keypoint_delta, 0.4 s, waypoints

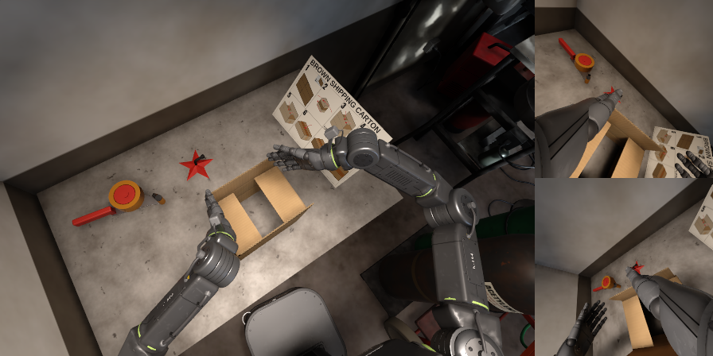R 77 629 243, -79 22 -57, -31 66 68, 23, tips 46 87 62, 22 118 85, 3 129 85, -15 122 81, -33 103 72. L -22 685 198, 59 33 74, 73 -60 -32, 25, tips 47 -87 63, 23 -120 81, 4 -129 86, -15 -121 82, -33 -103 71. Base. Camera 1821, 8 94 34, 100 -8 0

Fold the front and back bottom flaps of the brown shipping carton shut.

R508450475524513480506492485i500501498m500501499r500501499 L473496498505518488491496508t500500500i500500500m500499499r500500500 B500500500
